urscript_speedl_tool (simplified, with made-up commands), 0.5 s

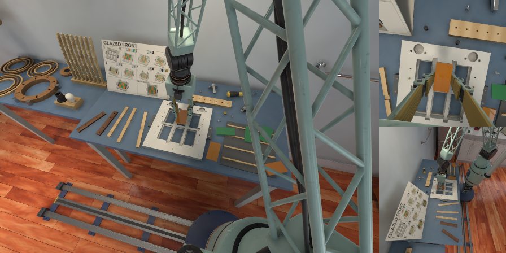R -38 669 543, 0 100 0, 97 0 -24, 55. Base. Camera 1582, 0 82 57, 100 0 0

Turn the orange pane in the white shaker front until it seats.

speedl(in_tool([0.000, 0.000, 0.027, 0.02, 0.00, 0.00]), a=5)
rq_move(184)
set_base([0.000, 0.000, 0.000])
